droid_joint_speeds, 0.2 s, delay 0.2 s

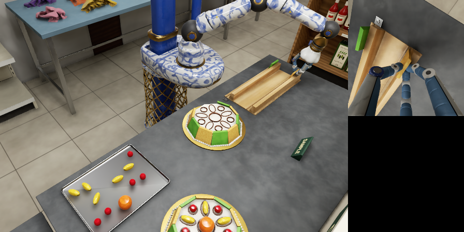R joints -43 55 -30 58 29 87 16, 525 294 916, -25 0 -97, 97 0 -25, 5, tips 0 -16 147, 7 4 147, -7 4 147. Torso joints 494. Base. Camera 931 -932 1675, -53 49 -69, 68 74 1

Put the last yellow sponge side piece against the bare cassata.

[0.01, -0.34, -0.05, 0.06, -0.12, 0.23, 0.03, 1.00, 0.000, 0.000, 0.000, 0.000, 0.000, 0.000, 0.000, 0.000, 0.000, 0.000, 0.000, 0.000, 0.00]
